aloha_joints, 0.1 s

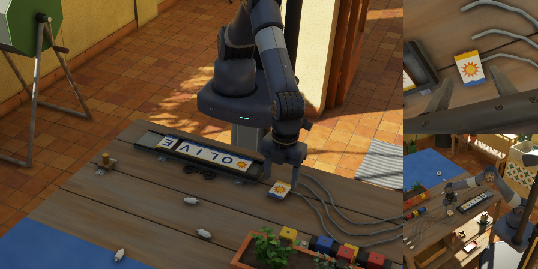R joints -35 51 66 0 63 -139, 511 322 48, 1 1 -100, 10 99 1, 65. Torso joints 444. Base. Camera 1648 624 962, -75 -35 -56, -43 90 0
[-0.619, 0.893, 1.146, 0.001, 1.093, -2.418, 0.59, 0.444, 0.000, 0.000, 0.000]

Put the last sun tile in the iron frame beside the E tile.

[-0.620, 0.919, 1.154, 0.001, 1.059, -2.408, 0.59, 0.444, 0.000, 0.000, 0.000]
